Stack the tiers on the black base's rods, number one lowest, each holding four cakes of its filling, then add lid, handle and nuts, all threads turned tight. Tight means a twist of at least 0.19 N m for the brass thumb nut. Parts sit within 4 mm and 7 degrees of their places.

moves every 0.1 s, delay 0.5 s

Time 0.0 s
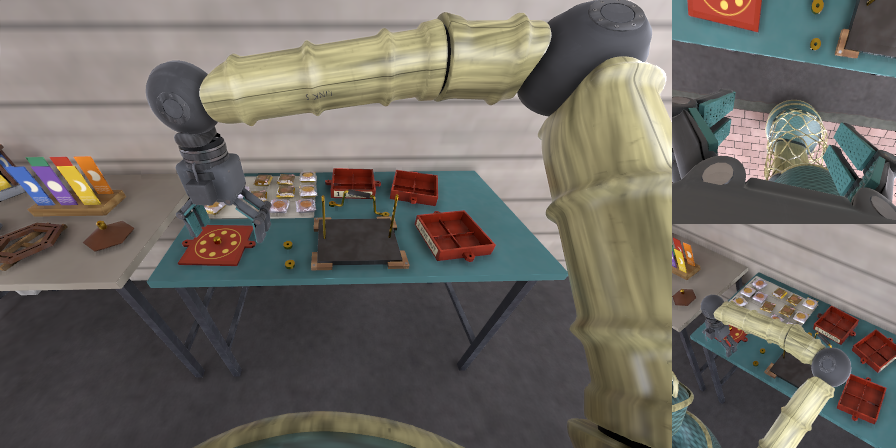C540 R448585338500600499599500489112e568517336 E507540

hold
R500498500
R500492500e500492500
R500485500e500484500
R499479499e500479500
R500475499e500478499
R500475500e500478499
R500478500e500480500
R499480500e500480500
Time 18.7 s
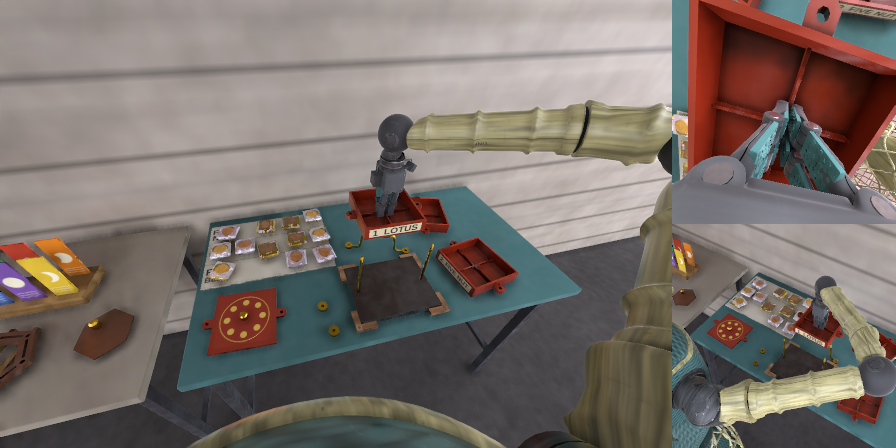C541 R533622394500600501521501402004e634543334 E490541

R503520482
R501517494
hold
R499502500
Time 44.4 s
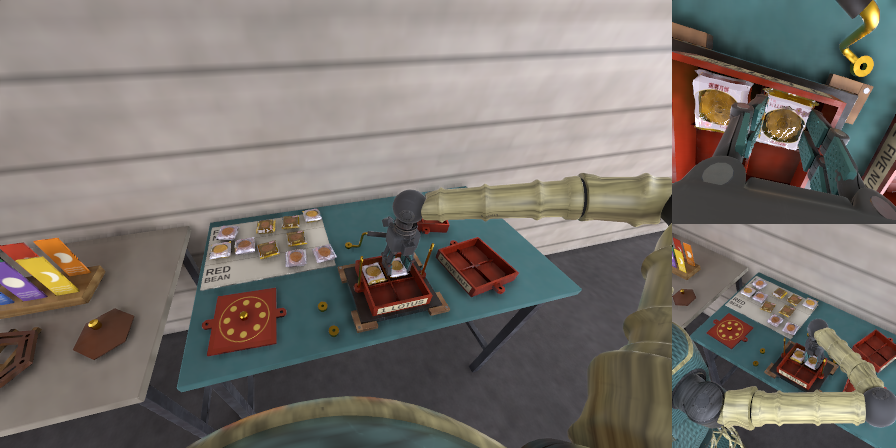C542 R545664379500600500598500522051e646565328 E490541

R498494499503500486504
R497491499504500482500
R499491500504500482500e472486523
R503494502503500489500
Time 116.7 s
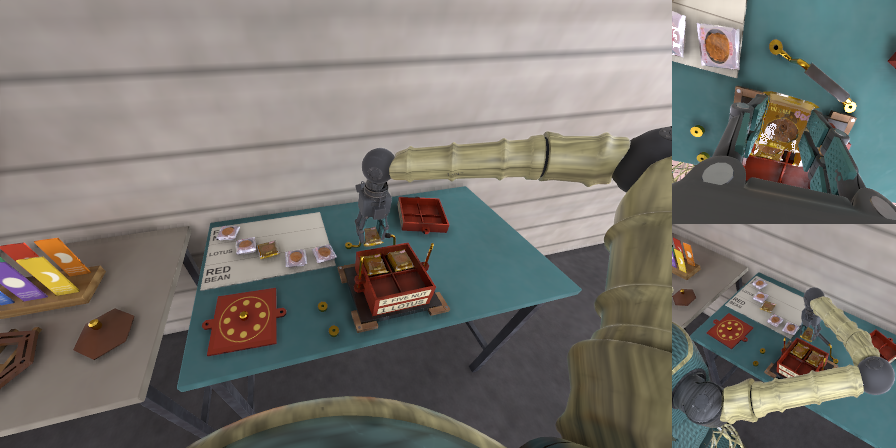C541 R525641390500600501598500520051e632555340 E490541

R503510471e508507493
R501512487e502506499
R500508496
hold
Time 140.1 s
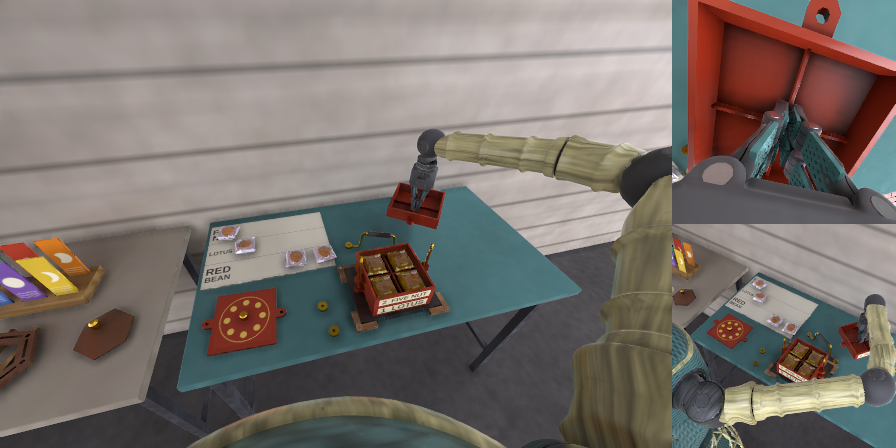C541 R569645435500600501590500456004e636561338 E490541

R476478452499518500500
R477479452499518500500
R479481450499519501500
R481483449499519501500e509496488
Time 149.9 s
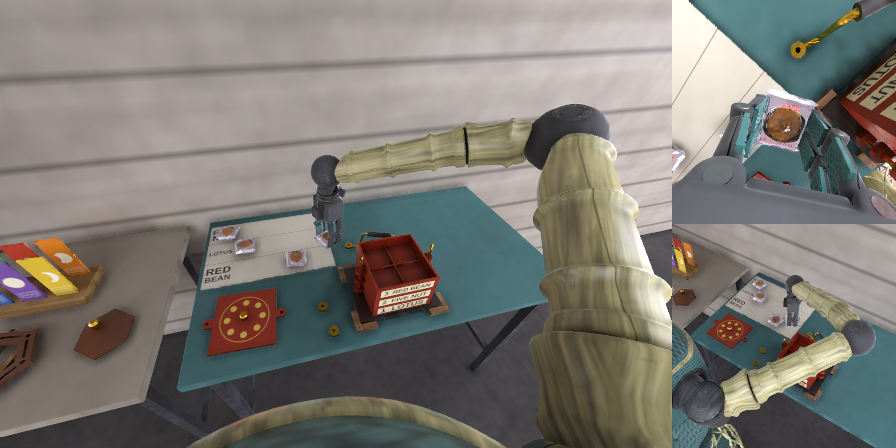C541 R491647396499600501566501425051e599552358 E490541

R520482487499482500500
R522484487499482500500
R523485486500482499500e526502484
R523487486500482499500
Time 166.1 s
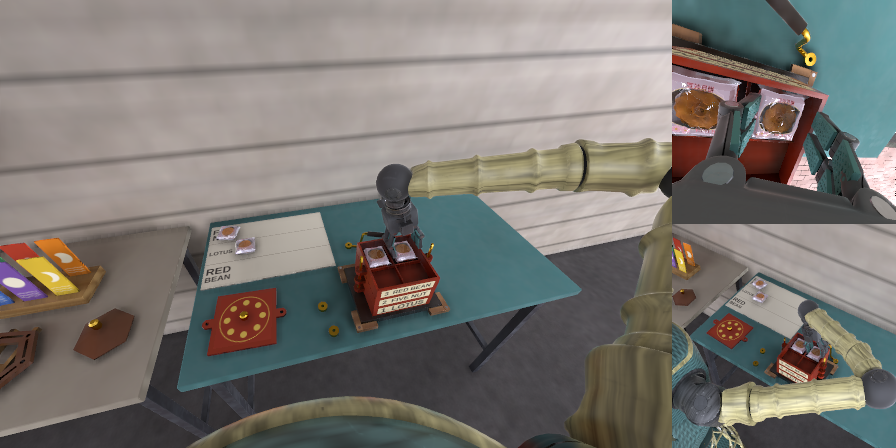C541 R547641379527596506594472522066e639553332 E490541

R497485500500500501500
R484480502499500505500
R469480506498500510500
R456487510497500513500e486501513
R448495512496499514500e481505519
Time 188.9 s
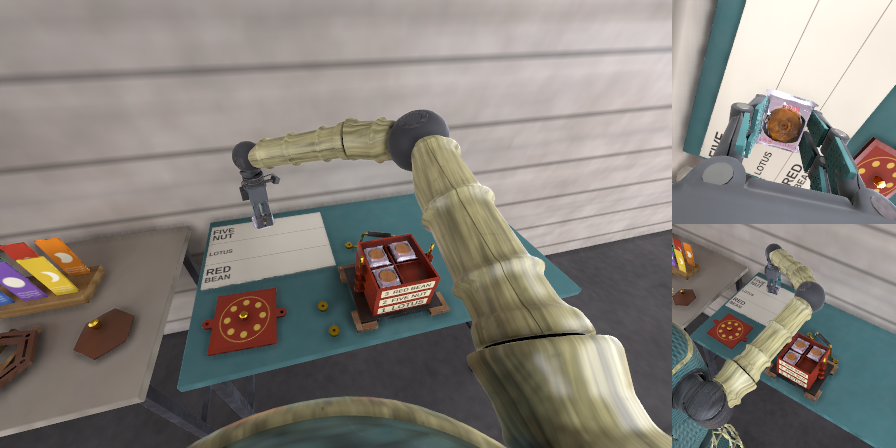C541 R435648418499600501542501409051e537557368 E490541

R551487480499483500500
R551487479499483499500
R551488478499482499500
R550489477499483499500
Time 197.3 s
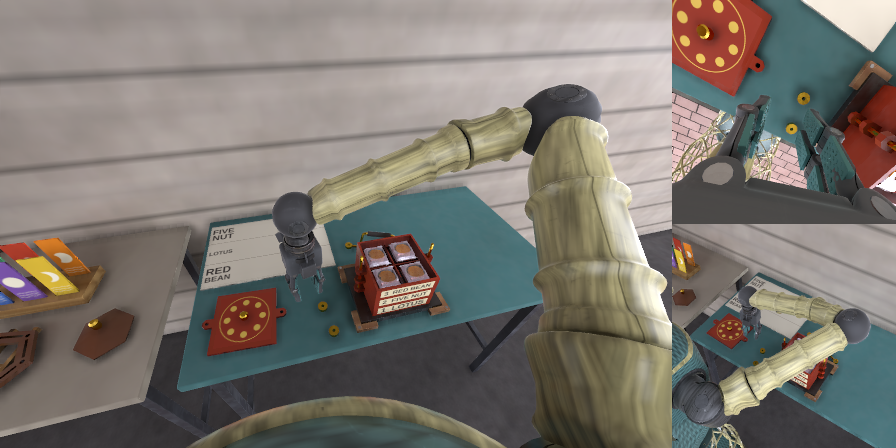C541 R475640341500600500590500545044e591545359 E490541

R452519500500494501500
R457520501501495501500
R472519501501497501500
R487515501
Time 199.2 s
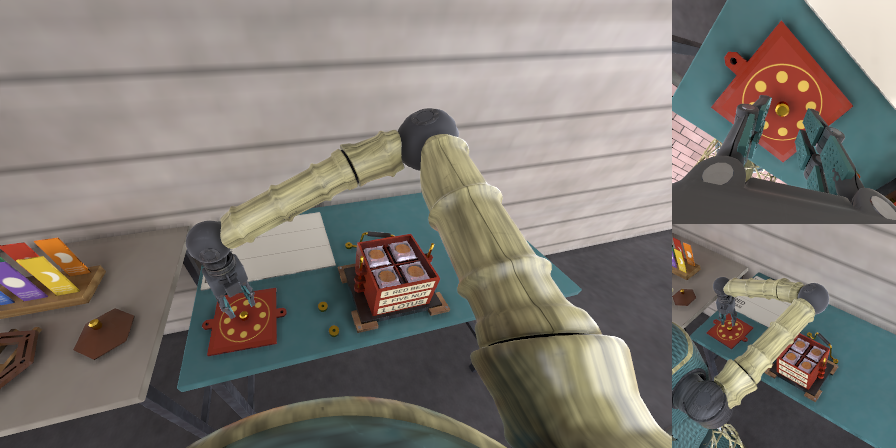C541 R432657340500600500579500562044e542557368 E490541

R500527499
R500517500
R500508499
hold
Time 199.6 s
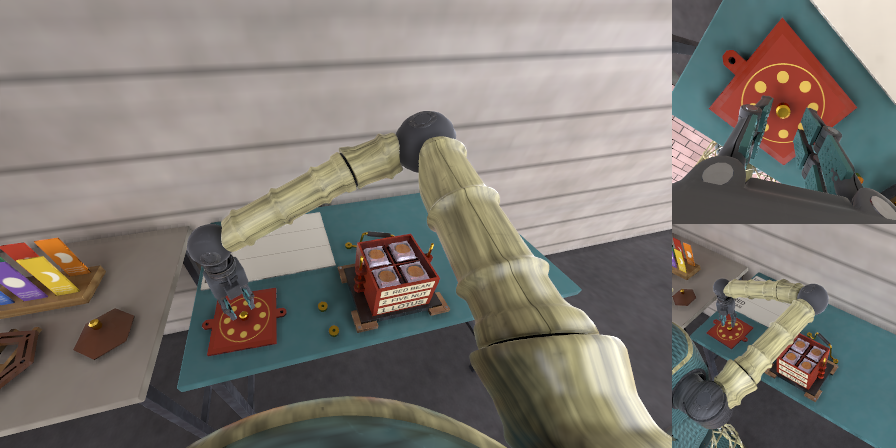C541 R431660340500600500579500562035e541559369 E490541

R500500500
R500500500500500500464
hold
hold
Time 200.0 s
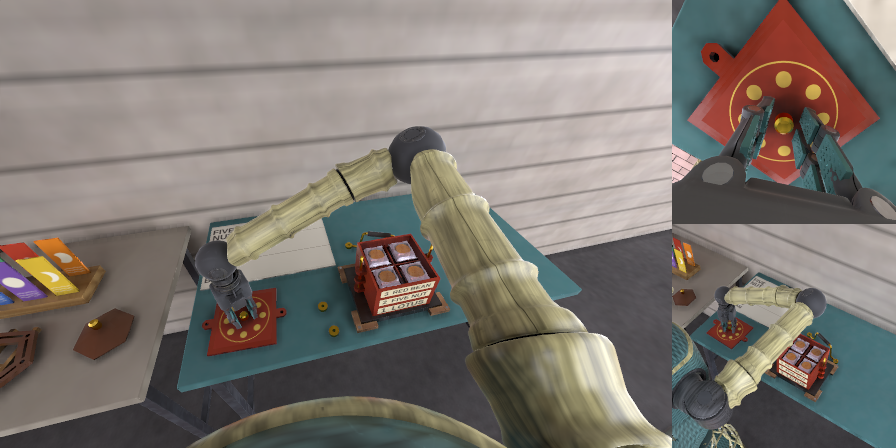C541 R431672340500600500579500562036e539566370 E490541

hold
hold
hold
R500493500
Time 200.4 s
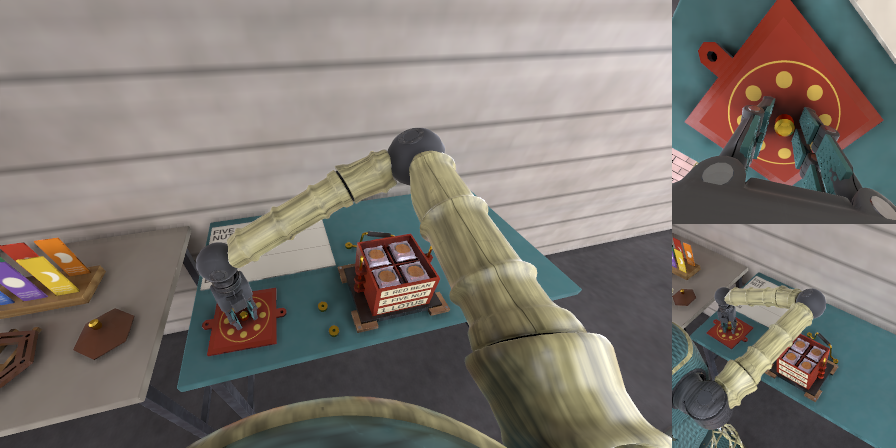C541 R431672340500600500579500562030e539567370 E490541

R500484500
R503470501
R508459502500499500500
R517454504
R524455505
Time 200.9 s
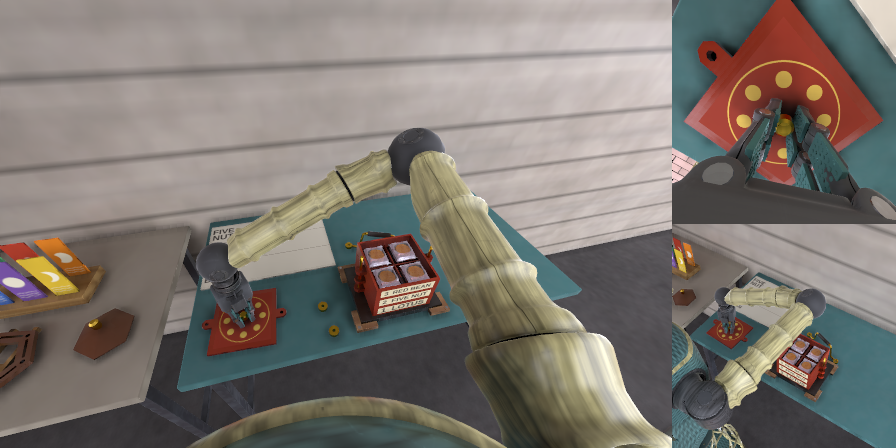C541 R432672339500600500578500562019e539567370 E490541

R530459507e539479495
R535462509500499499500
R540466510
R542469510
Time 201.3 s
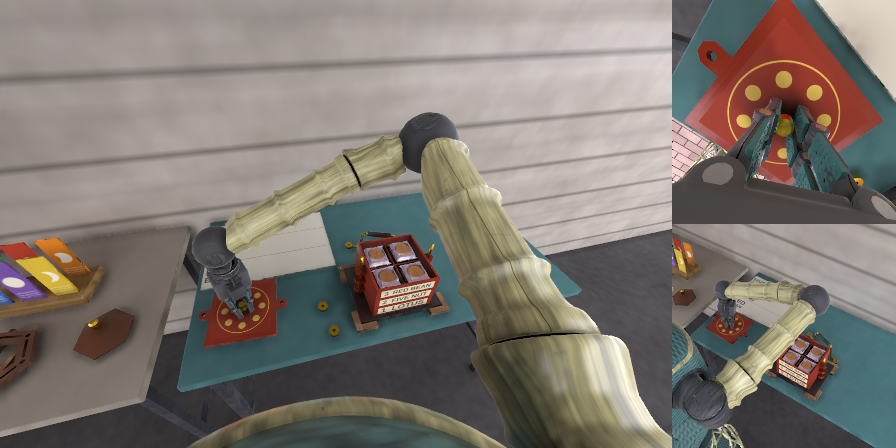C541 R434658340499600500578500563019e543559369 E490541

R543472510
R545475511
R546478511499499499500
R547480511e553497483
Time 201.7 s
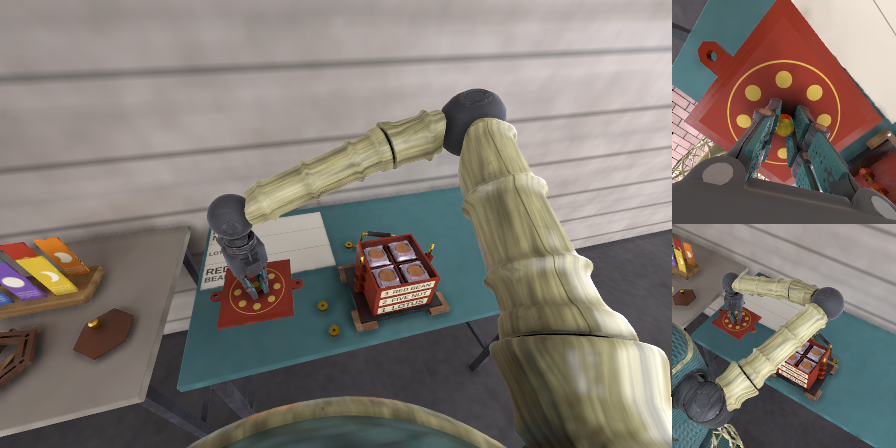C541 R448640344500600501577500563019e559548366 E490541

R549481511e553501481
R549483512500499500500
R549485513
R550487513
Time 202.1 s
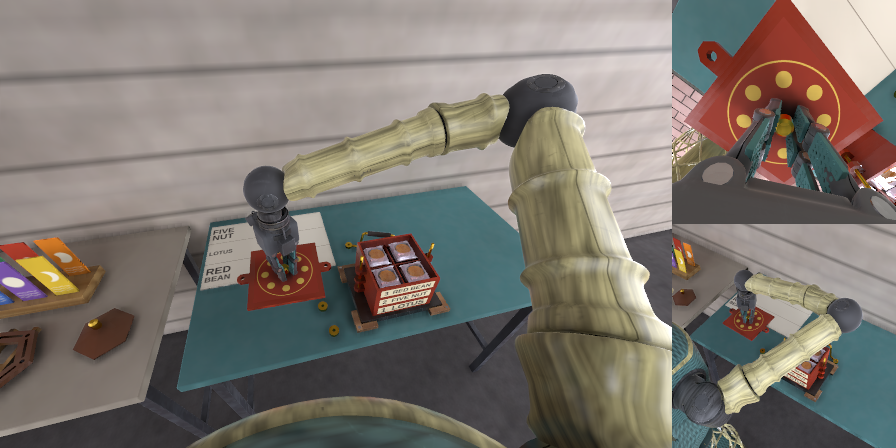C541 R467628349500600500577500564019e581542361 E490541

R550489512
R550491512500499499500
R551493512
R551496513e542516470
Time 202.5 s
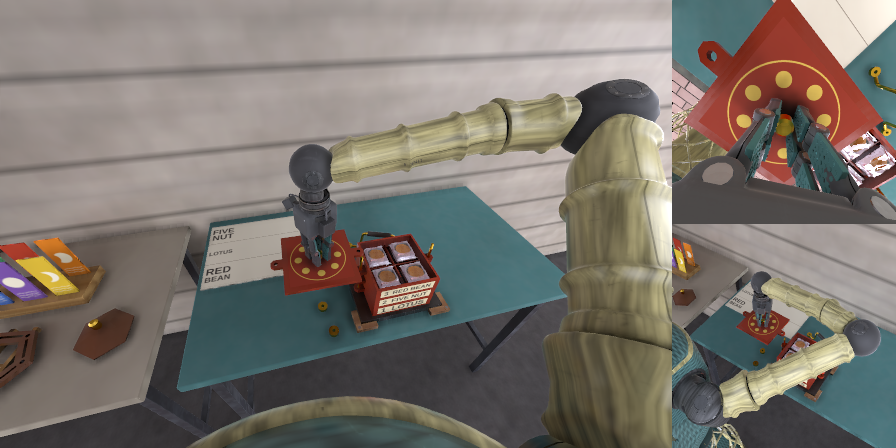C541 R488621354499600500576501565019e605542352 E490541

R551499513500500499500
R550504512
R545513511
R536521509500499499500
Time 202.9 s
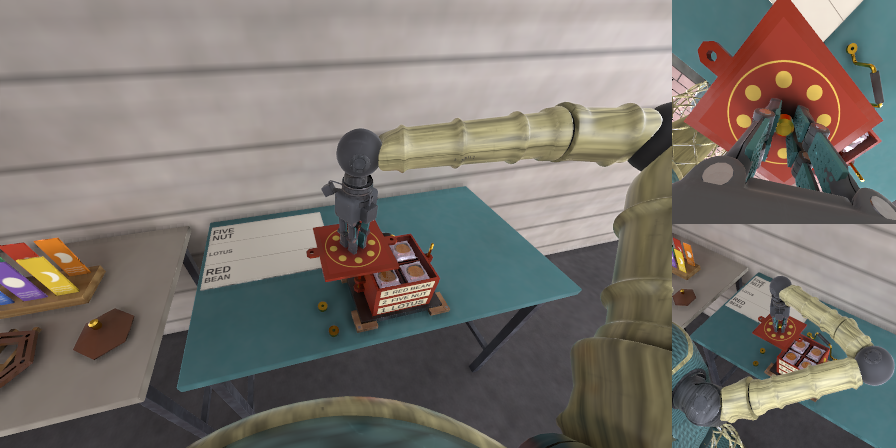C541 R510616359499600500575501566019e626544340 E490541

R520521505
R507516502
R500508500
hold
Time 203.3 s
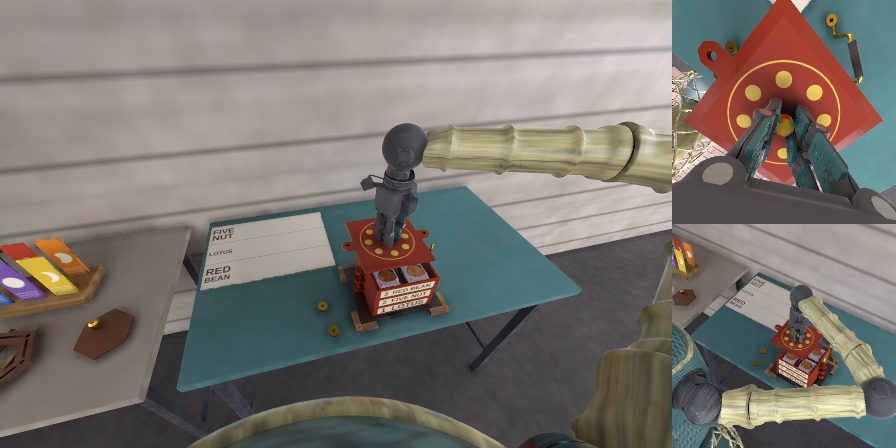C541 R532617365499600500575501566019e644551326 E490541

R499500499
hold
hold
hold
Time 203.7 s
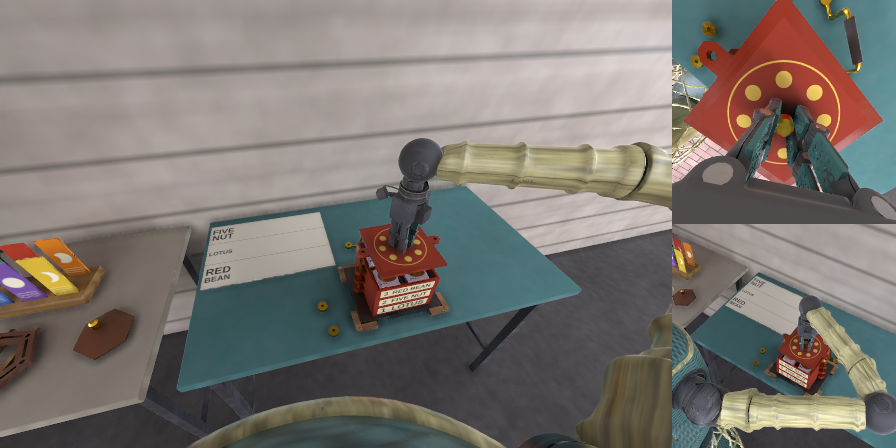C542 R540625367500600500574500567019e651557320 E490541

hold
R499499499
hold
hold
hold
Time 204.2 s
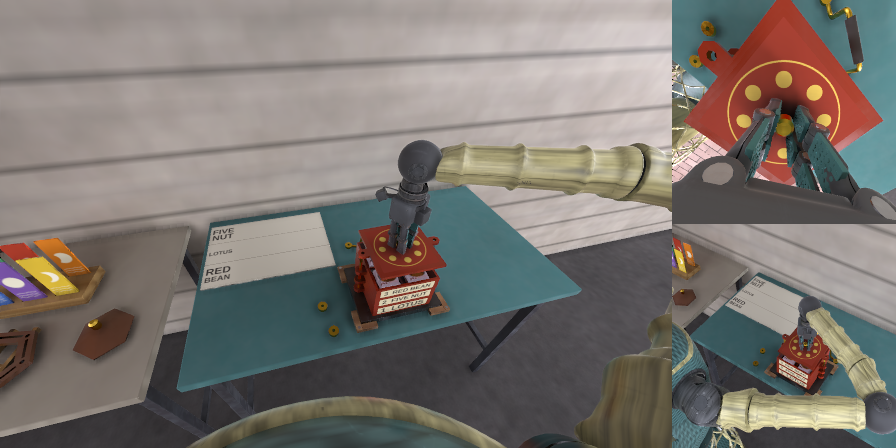C541 R540625367500600500575500567019e651557321 E490541

R498500500
R498502500500501500500
R498504500
R499505500
R499506499
R499505499
R499502500
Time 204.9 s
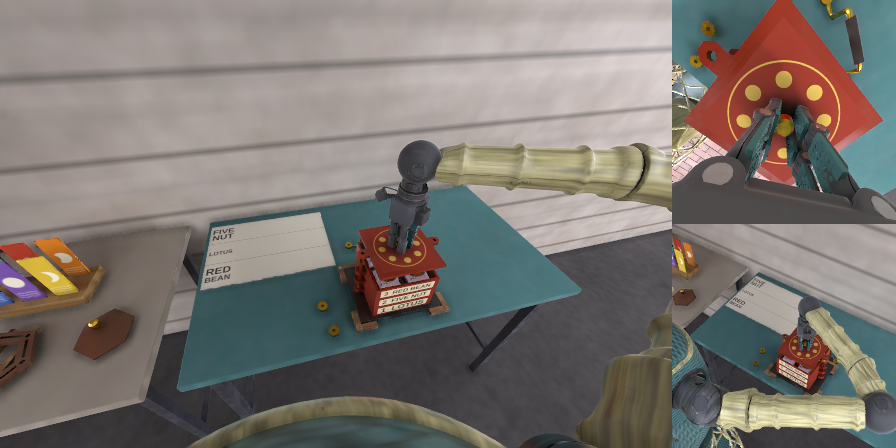C541 R539625367500600500575500567019e651557321 E490541

R500500500
hold
hold
R500503500501500500500
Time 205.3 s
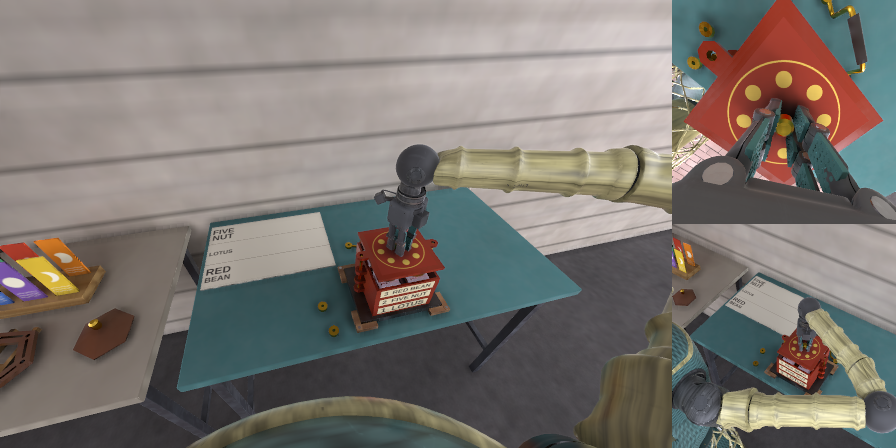C541 R539628366500600500575500566019e650558322 E490541

R500508500
R500513499
R500514499500499501500
R500512500e500509501
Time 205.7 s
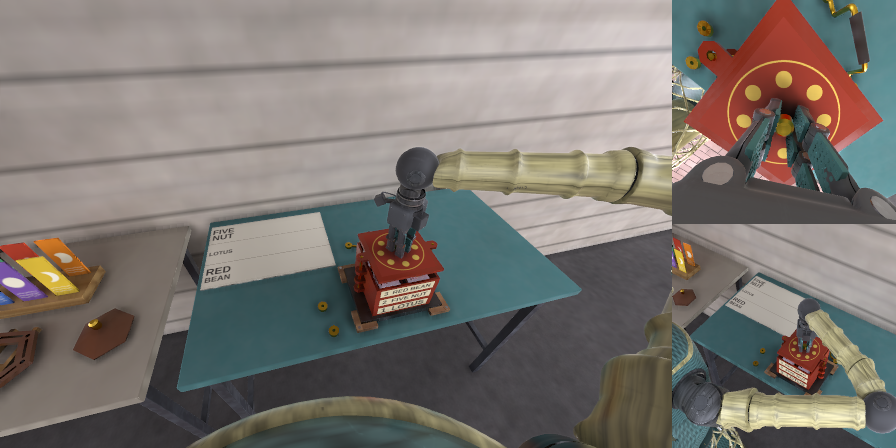C541 R539629366500600500575500566019e651558322 E490541

R500509500500500500521
hold
hold
hold
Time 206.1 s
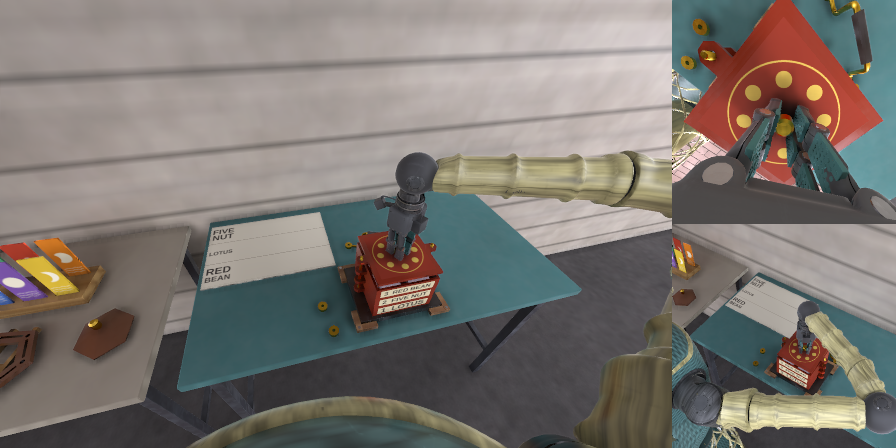C541 R539633367500600501575500566019e651559322 E490541

hold
hold
R499501499
hold
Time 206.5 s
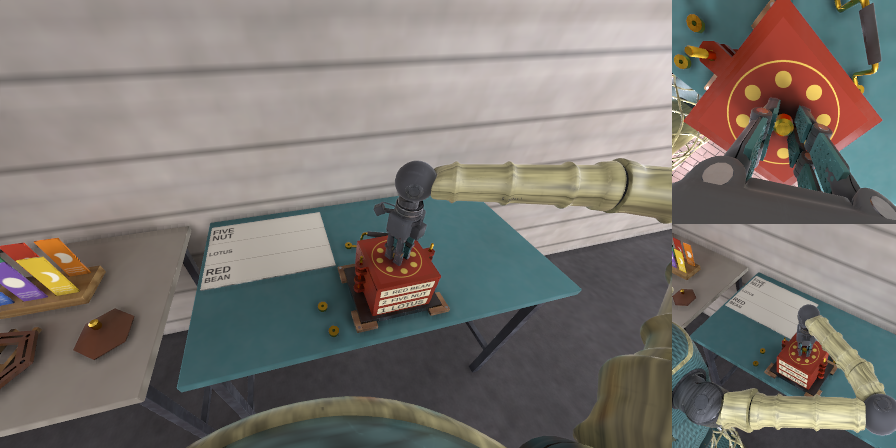C541 R539636367499600501575500567032e651561322 E490541

hold
hold
hold
R500493500500500500504
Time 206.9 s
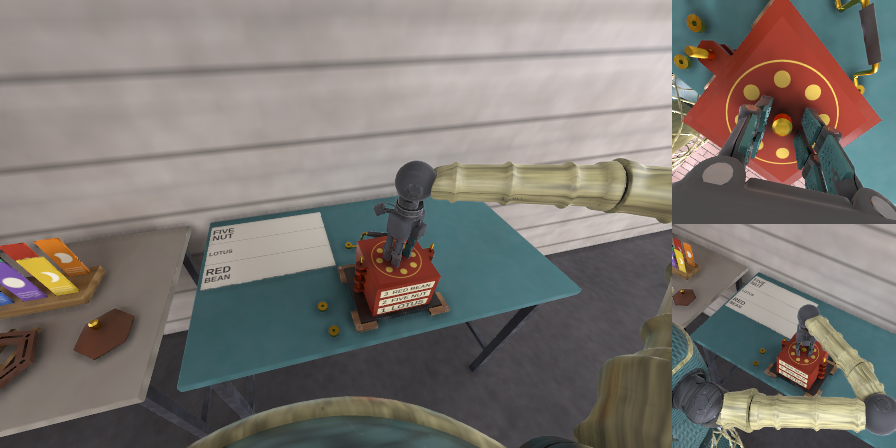C541 R539637367499600500575500567040e651561322 E490541

R500485500500501500500
R499479501500504500500
R499477503500509500500
R499480505500514500500
R498486507500517500500
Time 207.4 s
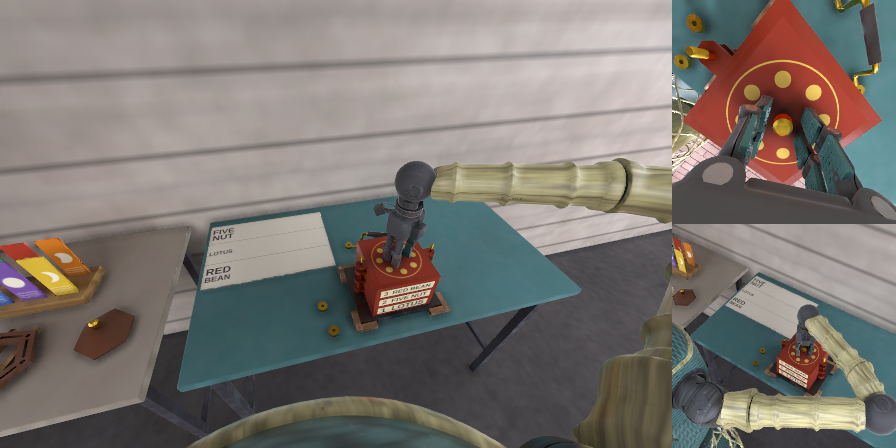C541 R539637367499600501575500567040e651561322 E490541

R498489510500519500500
R498492513500519500500
R498494514500519500500
R498496514500519500500
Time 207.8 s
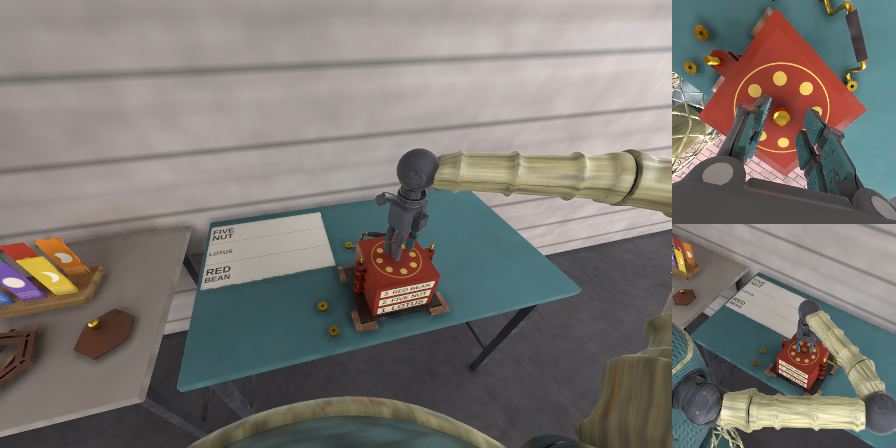C541 R539628367499600501579500561044e651558321 E490541

R498497514500519500500e493499507
R497498515500519500500e494500507
R497500514500519500500
R498502514500519500500
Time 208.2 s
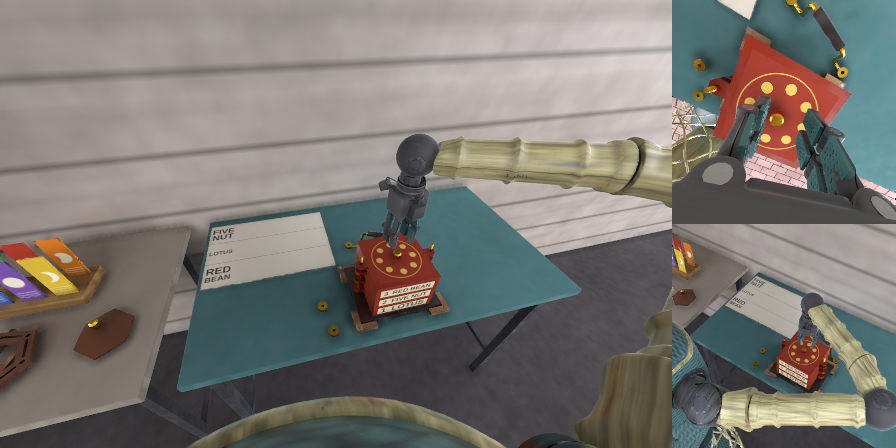C541 R539623372499600501593500537044e649555322 E490541

R498502514500519500500
R498503515500519500500
R497503514500519500500
R497504514500519500500
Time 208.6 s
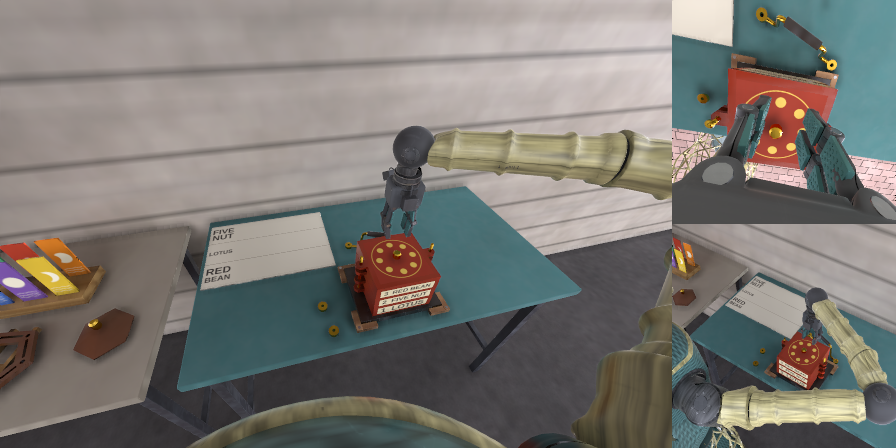C541 R538622378499600500600501509044e646554325 E490541

R498505513500518500500
R498505513501518500500
R498506513501519500500
R498506514500519500500
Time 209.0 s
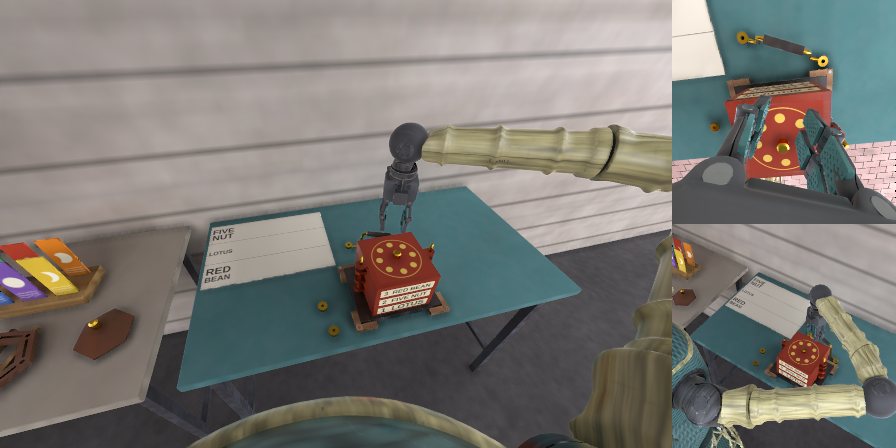C541 R537623385500600500598500480044e643553328 E490541

R498507513500519500500e494503507
R498507512501519500500
R498508512501519500500
R498508512500519500500
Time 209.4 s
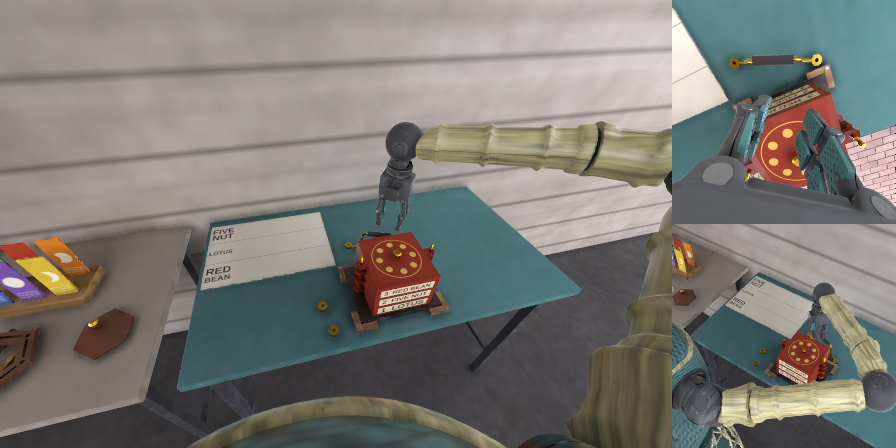C541 R536625391500600500588500453044e640552331 E490541

R497509512500519500500
R498509511500519500500
R499510510500519500500
R498510509501519500500
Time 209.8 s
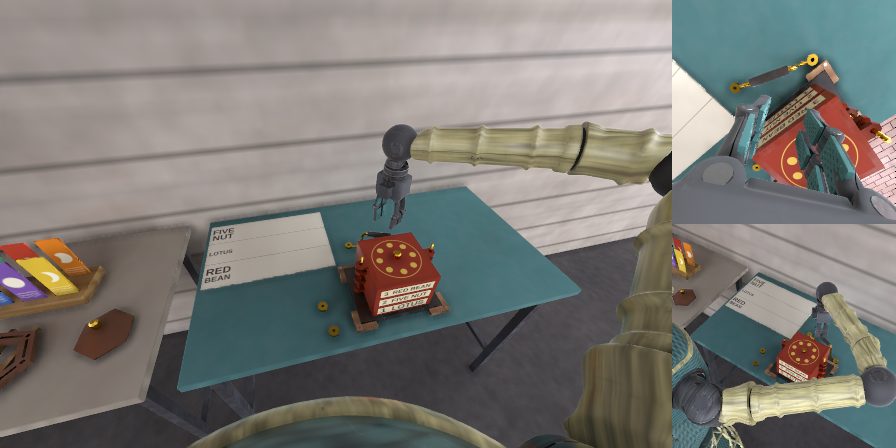C541 R536629396500600500570500429044e638553334 E490541

R498511509501519500500
R498511509500518500500
R499512508500518500500
R499513507501519500500e497506504
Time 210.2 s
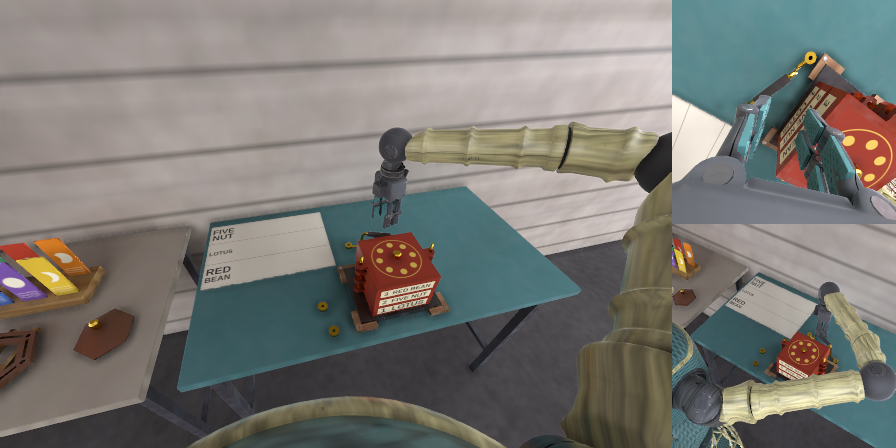C541 R535633402500600499547500412044e634553337 E490541

R499513505501519500500e497507504
R499514504500518500500
R499514503500512500500
R499514501
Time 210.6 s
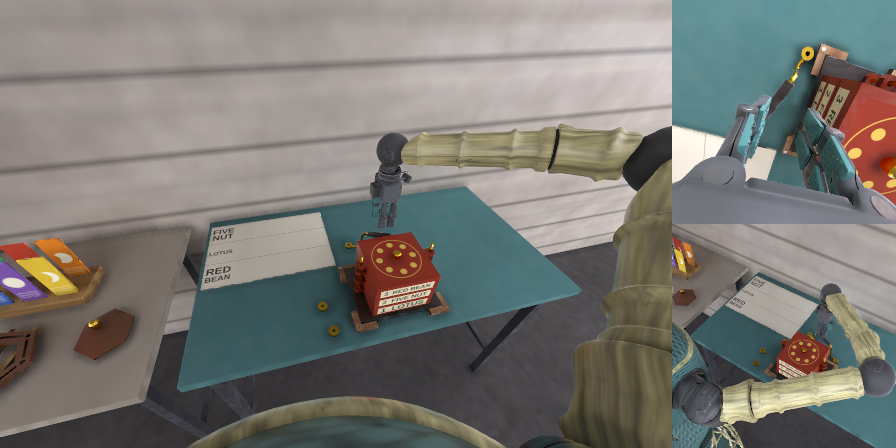C541 R534638406500600499520499402044e631553339 E490541

R499509500
hold
hold
hold
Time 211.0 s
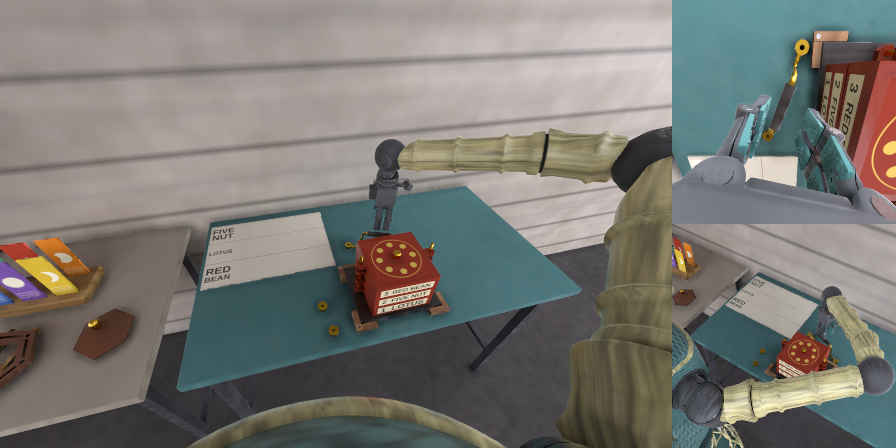C541 R534643409500600500491500400044e629555341 E490541

R500500500
hold
R501500500
hold
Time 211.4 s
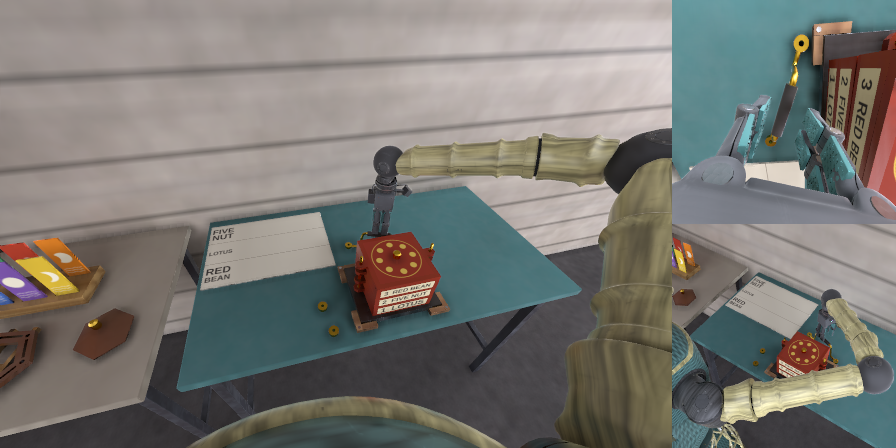C541 R534648409500600500487500401044e629557342 E490541

hold
hold
R499505500500501500492
R500512500
R500519500
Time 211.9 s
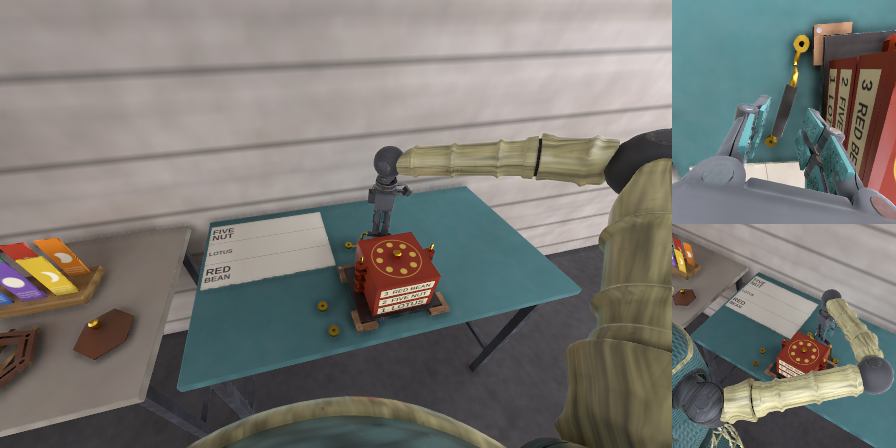C541 R534648409500600500487500401044e629557342 E490541

R499523500
R499520499
R500512499
R500505499
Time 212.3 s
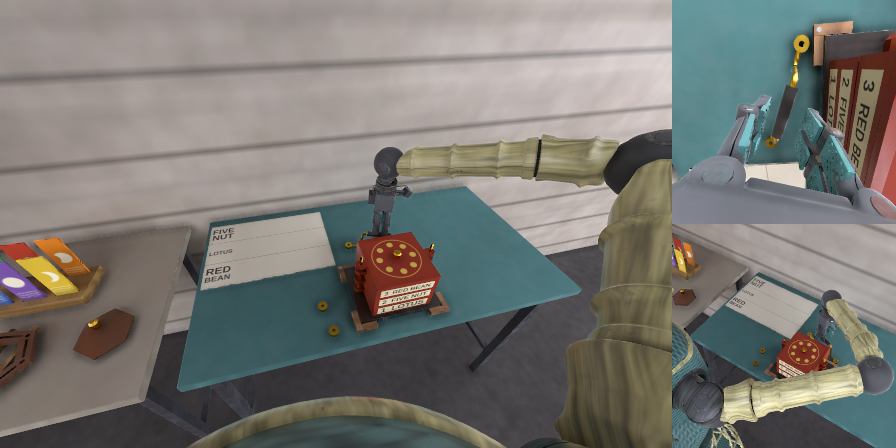C541 R534649409500600500486500401037e629557342 E490541

hold
hold
R500500500500500500464
hold
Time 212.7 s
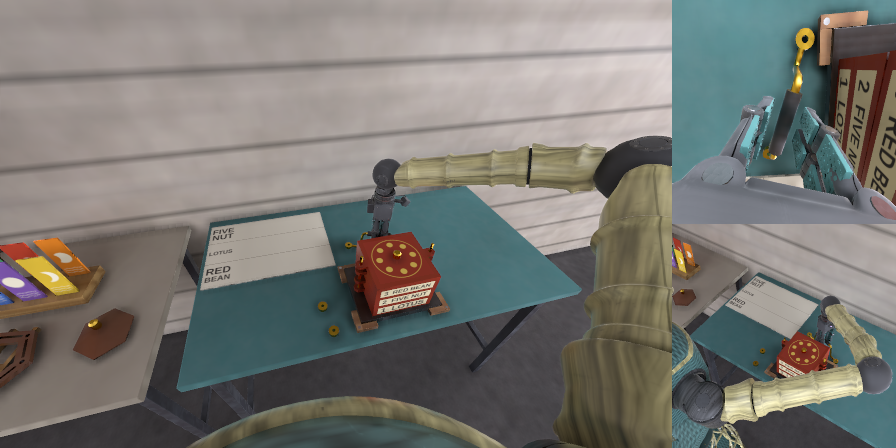C542 R534658409500600500486500401036e628560344 E490541

hold
hold
R499499500
hold
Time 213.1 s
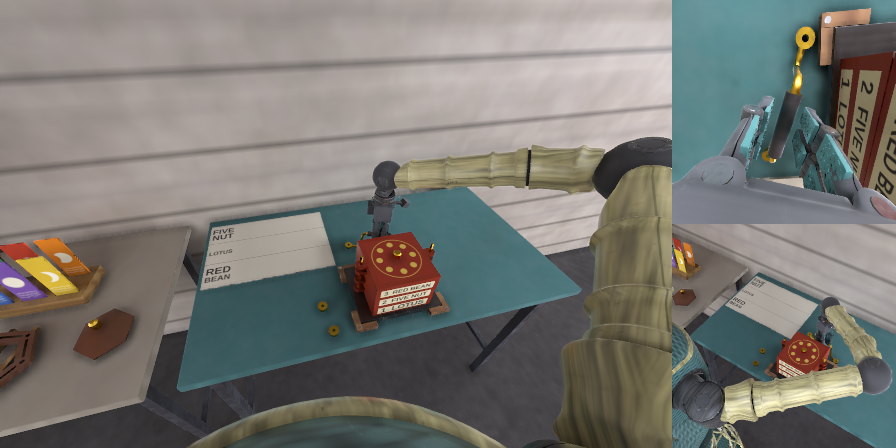C541 R534659409500600500486500401036e628561344 E490541

hold
hold
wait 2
R499499499
hold
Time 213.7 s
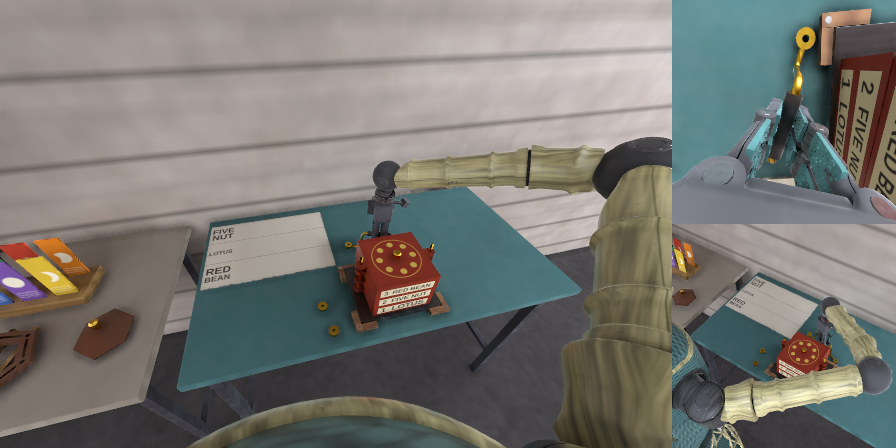C541 R534659409500600500486500401016e628561344 E490541

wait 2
R500493500
R500484500
R499470499500498500500
R499459497500496500500e505487493
R500452495500494500500e508485490
R500449492500493500500e509482488
R501449488500493499500e508482488
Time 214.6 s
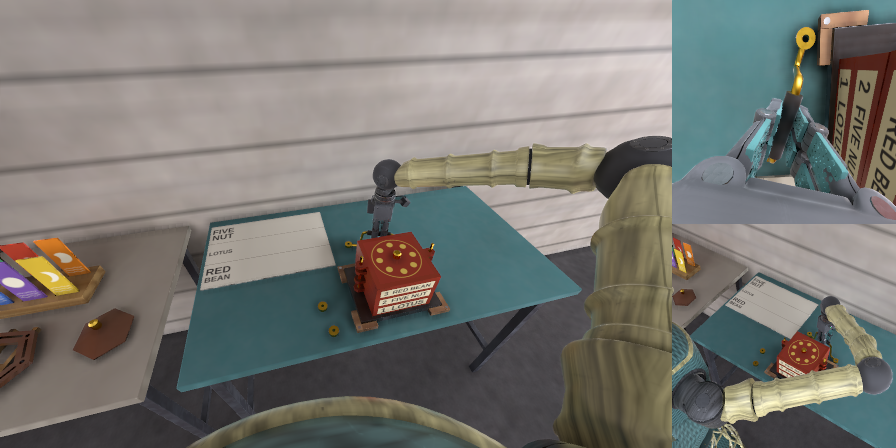C542 R534657409500600500486500401016e628560344 E490541

R501451484500493499500
R502453478499492500500
R502456472499492500500
R503463466499493500500
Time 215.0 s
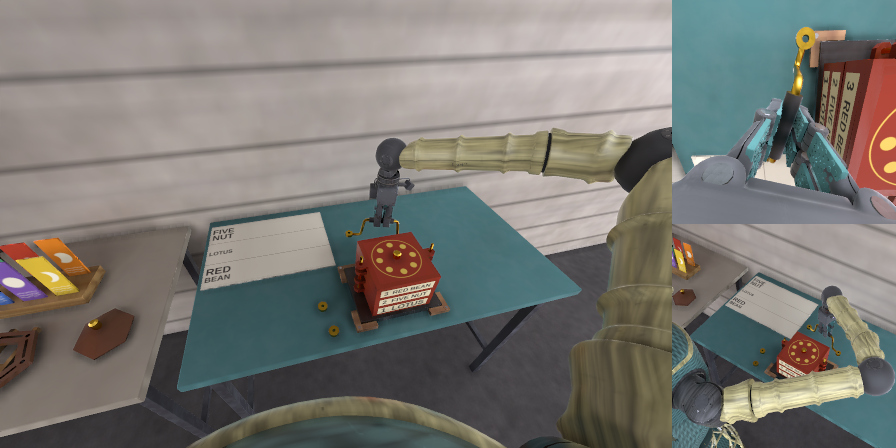C541 R534639408499600500493500400016e631555340 E490541

R504470459499493500500
R505479454500492500500
R505489451499492500500
R504501452499493499500e518508483
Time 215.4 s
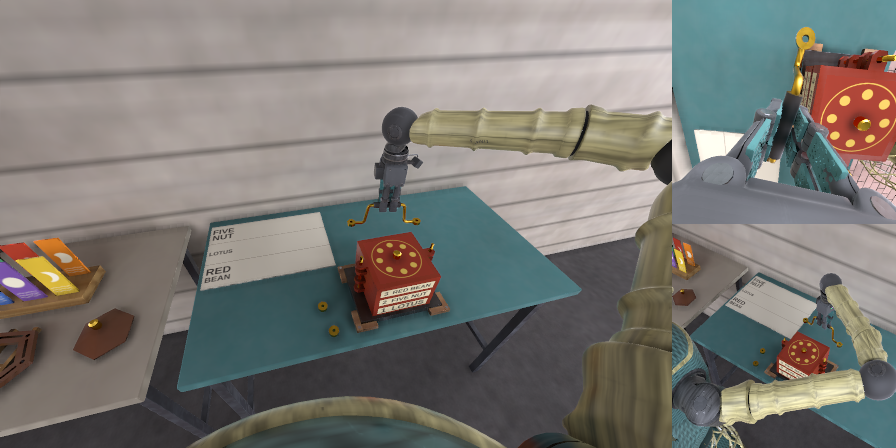C541 R535618400500600501505501400016e635547334 E490541

R504510458499495499500
R502515474499497500500
R500514489
R499510498
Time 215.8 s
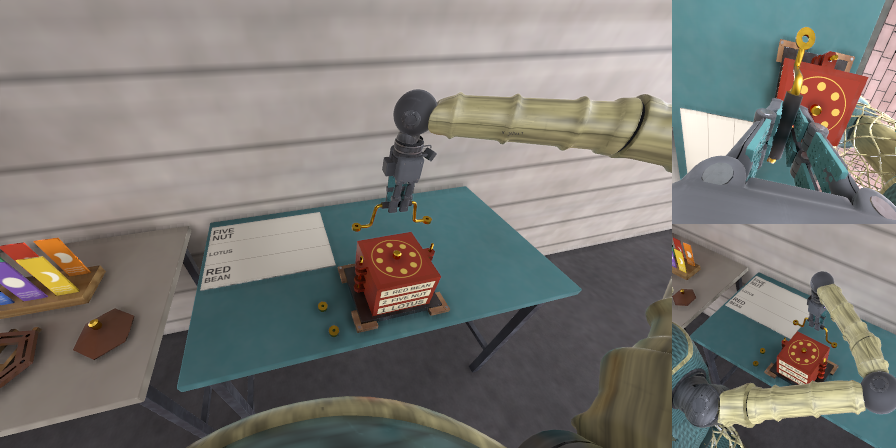C541 R537606381499600501516501401016e643543325 E490541

hold
hold
R500499499
hold
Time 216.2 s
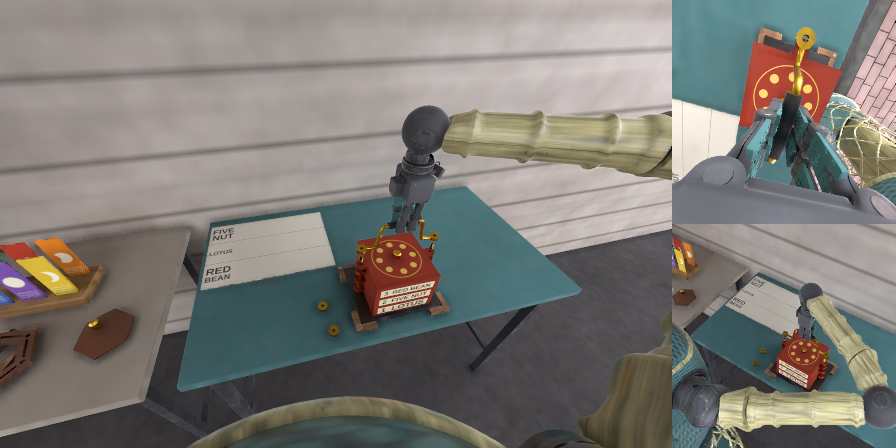C541 R539610367500600501523501403016e649547319 E490541

R500502499
R501504499499500500500
R501505499
R500506500
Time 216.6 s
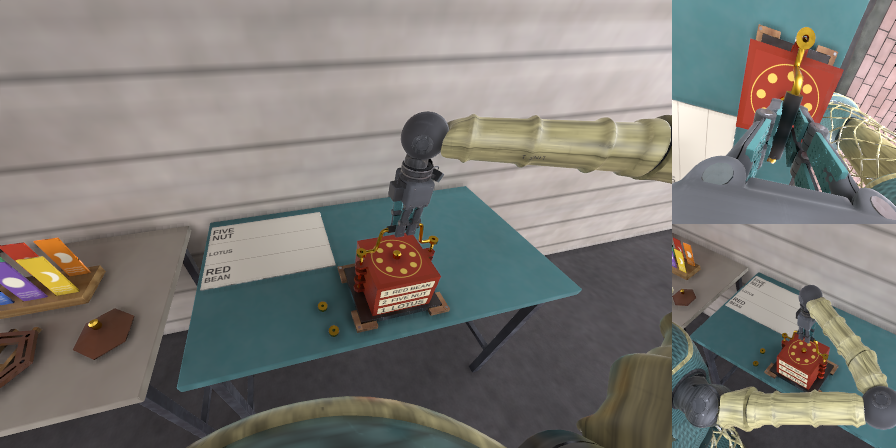C541 R539612367500600500523500403016e650548319 E490541

R500506500
R499505500
R499503499
hold
